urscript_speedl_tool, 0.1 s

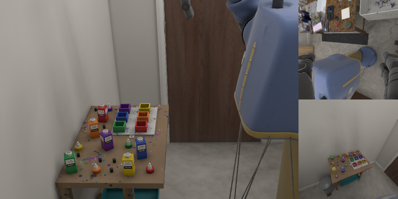R 167 185 938, 49 86 -17, -86 51 8, 152, tips 0 -92 177, 15 90 178, -15 90 178. Base. Camera 946, -3 46 89, 100 6 0

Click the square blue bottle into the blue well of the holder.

speedl(in_tool([0.028, 0.136, 0.030, 0.28, 0.26, 1.61]), a=5)
rq_move(0)
set_thumb([0.000, 0.000, 0.000])
set_index([0.000, 0.000, 0.000])
set_middle([0.000, 0.000, 0.000])
set_base([0.000, 0.000, 0.00])
